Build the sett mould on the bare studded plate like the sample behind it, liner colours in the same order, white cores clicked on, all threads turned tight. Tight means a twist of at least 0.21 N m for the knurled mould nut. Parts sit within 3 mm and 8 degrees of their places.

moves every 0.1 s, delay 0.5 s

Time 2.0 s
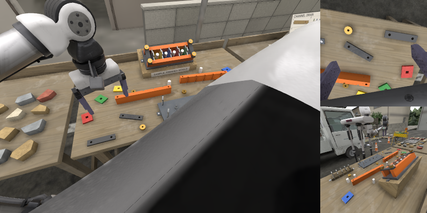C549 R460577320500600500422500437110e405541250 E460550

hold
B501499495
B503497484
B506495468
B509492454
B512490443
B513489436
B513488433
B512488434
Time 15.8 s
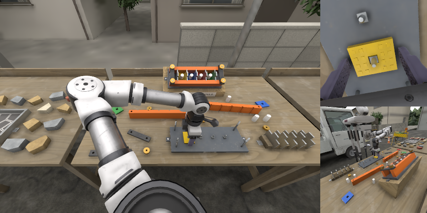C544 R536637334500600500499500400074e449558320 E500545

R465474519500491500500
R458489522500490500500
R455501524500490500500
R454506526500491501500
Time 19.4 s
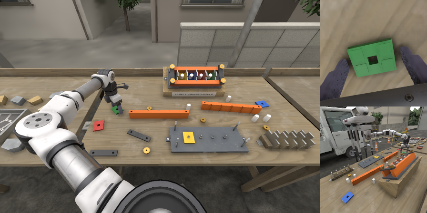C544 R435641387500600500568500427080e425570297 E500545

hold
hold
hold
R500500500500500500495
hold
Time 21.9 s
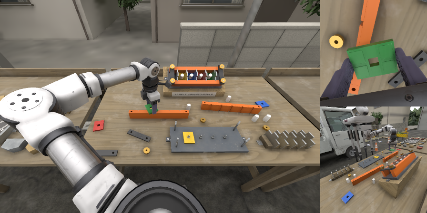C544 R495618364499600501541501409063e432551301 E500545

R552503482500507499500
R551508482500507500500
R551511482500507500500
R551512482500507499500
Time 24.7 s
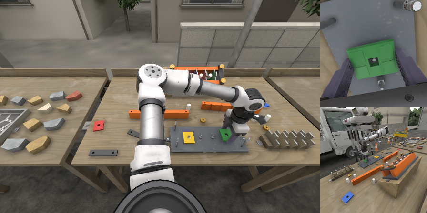C544 R582633333499600500499500400063e493557335 E500545

R500505499
R500505499
R500505500
R500504500
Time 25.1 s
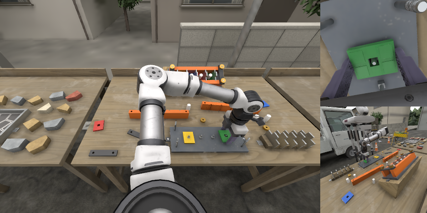C544 R582636333500600500499500400063e493558336 E500545

R500502500
R500501500
hold
hold
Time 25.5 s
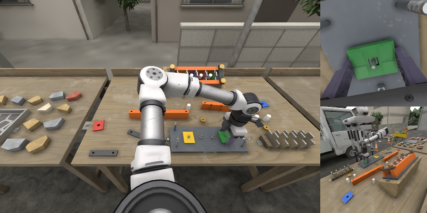C544 R582638333499600500499500400063e494559336 E500545

R500501500501501500511
hold
R500501500500500500500
hold
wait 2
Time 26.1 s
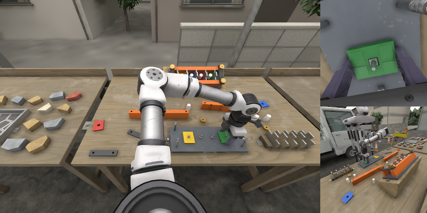C544 R582638333500600500499500400063e493559336 E500545

R496488501
R489477502500499500506
R472479504
R456487506500499500500
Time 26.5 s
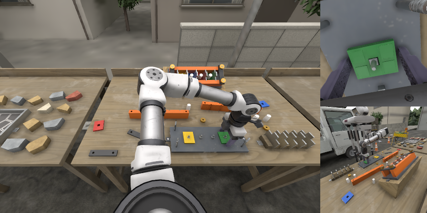C544 R582638333500600500499500400074e493559336 E500545

R447492508500498500500
R446493507500497500500
R446494507e447497479
R446495508500498500500e450500476
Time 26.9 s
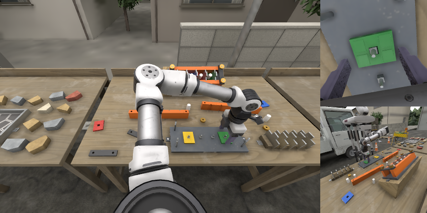C544 R576632334500600500499500400078e487555335 E500545

R446497508500498500500
R446498507499498501500
R446498507499498501500
R445498508500498500500
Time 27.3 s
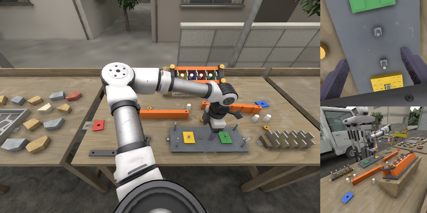C544 R553628337500600501503501400080e464553327 E500545

R445499508500498500500
R446499507500497500500
R446499507
R445499508500498501500
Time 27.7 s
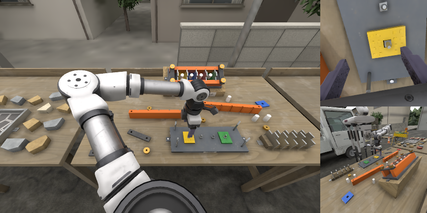C544 R529627341500600500506500400080e444552314 E500545

R445499508500498501500
R446499507500498500500
R446498507500498500500
R446498508500497501500
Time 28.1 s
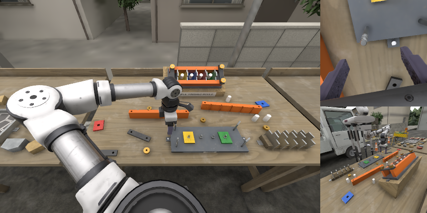C544 R505626344501600500509500400080e428553297 E500545

R446499508
R446499507500498500500
R445500507500498500500
R446502507500498500500
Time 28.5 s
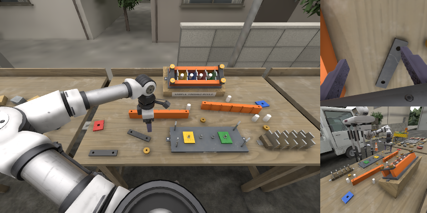C544 R481626348501600500512500401080e419555282 E500545

R446503508500498501500
R446503508500497501500
R447503507
R450503506500498500500
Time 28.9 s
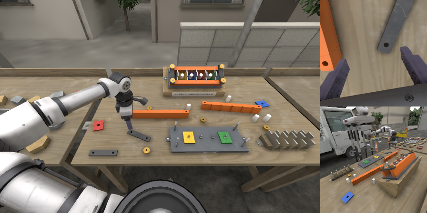C544 R458625352501600501515500401080e415556271 E500545

R458503506500498500500
R468502505
R483501503
R495500501
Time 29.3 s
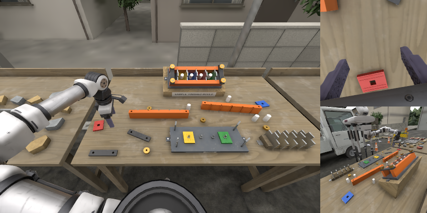C544 R434626355500600500518500402080e413559267 E500545

hold
hold
R500500500
R499502500
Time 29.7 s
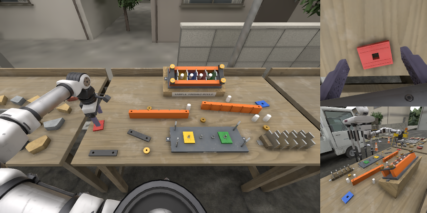C544 R420627357501600500520500402080e413561267 E500545

R495511499
R491520497
R491525497499500500500
R493525498
R497521499
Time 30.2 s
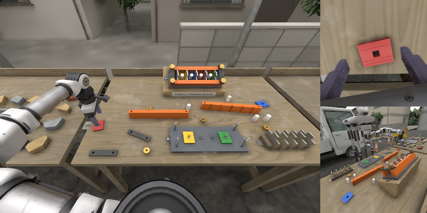C544 R420627357500600501520500402080e413562267 E500545

R500515500
R500508500
hold
hold
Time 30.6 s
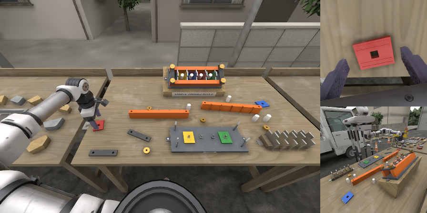C544 R417636356500600500520500402080e412566267 E500545

R500500500500500500479
hold
hold
hold
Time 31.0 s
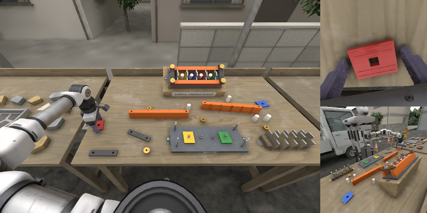C544 R416641356500600500520500402080e412569267 E500545

hold
hold
R500500500500500500495
hold
hold
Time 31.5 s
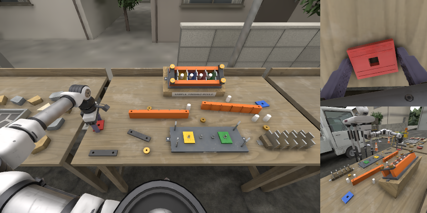C544 R416641356500600500520500402063e412569267 E500545

R504488500
R511477499
R526477496500501501500
R541483494500502500500
R549487493500502500500
R551488493500502500500
R552488493500502499500
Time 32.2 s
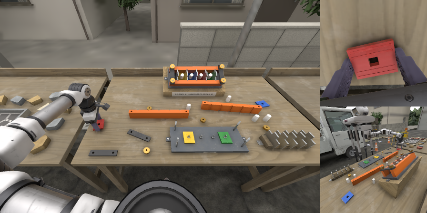C544 R418637356500600500520500402063e412566266 E500545

R552488493500502499500
R552489493500503499500
R552489493
R552488493500502500500
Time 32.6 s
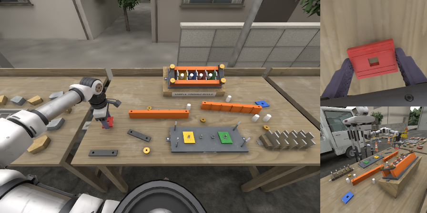C544 R438630353499600500517500401063e413560266 E500545

R552488492500502500500
R551488493500502500500
R552489493500502499500
R552489493500502499500
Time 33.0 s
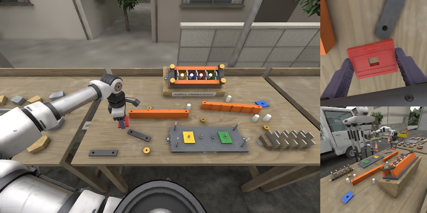C544 R461625350500600500514500401063e415556271 E500545

R551489493500502500500
R552489493500502500500
R552489493500503500500e520503536
R552493493e521513539
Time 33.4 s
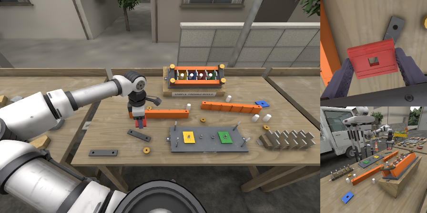C544 R483620346499600500511500401063e420551281 E500545

R552497493500502499500e526507538
R553500492500502499500e532499536
R553502492500502500500
R552508493500502500500
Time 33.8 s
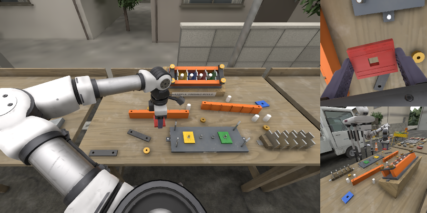C544 R506616342499600500507500400063e429548296 E500545

R551513493500502499500
R550516493500502499500
R549517493500503500500
R548517493
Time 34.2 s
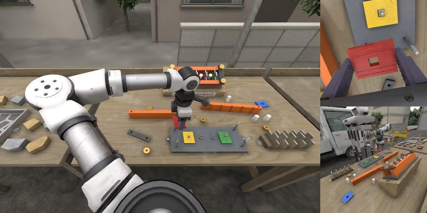C544 R529616339499600500505500400063e443549312 E500545

R544516494500502500500
R533515495
R521515497501501499500
R510510499
